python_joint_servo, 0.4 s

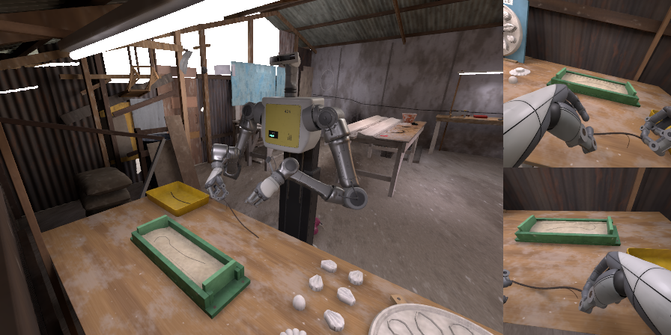R joints 14 14 -31 128 16 -95 71, 509 -53 898, -11 55 -83, 95 -19 -25, 0, tips 19 46 123, 20 57 124, 7 48 68, -12 46 60. L joints 5 29 -45 137 -9 -72 98, 491 84 926, 29 -64 -71, -91 -41 0, 3, tips 17 -36 122, 19 -65 123, 7 -47 80, -11 -44 72. Torso joints 761. Base. Camera 1134 666 1382, -71 -62 -33, -65 76 0
right.servo_j([0.240, 0.243, -0.549, 2.242, 0.274, -1.664, 1.245])
right.gripper.move(0.000)
right.move_thumb(0.019, 0.046, 0.123)
right.move_index(0.020, 0.057, 0.124)
right.move_middle(0.007, 0.048, 0.068)
right.move_ring(-0.012, 0.046, 0.060)
left.servo_j([0.083, 0.511, -0.781, 2.383, -0.159, -1.255, 1.714])
left.gripper.move(0.003)
left.move_thumb(0.017, -0.036, 0.122)
left.move_index(0.019, -0.065, 0.123)
left.move_middle(0.007, -0.047, 0.080)
left.move_ring(-0.011, -0.044, 0.072)
torso.move(0.761)
base.move(0.000, 0.000, 0.000)

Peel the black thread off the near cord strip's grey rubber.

right.servo_j([0.240, 0.243, -0.548, 2.243, 0.275, -1.664, 1.244])
right.move_thumb(0.023, 0.075, 0.105)
right.move_index(0.026, 0.029, 0.103)
left.servo_j([0.038, 0.450, -0.798, 2.359, -0.279, -1.232, 1.747])
left.move_thumb(0.018, -0.036, 0.122)
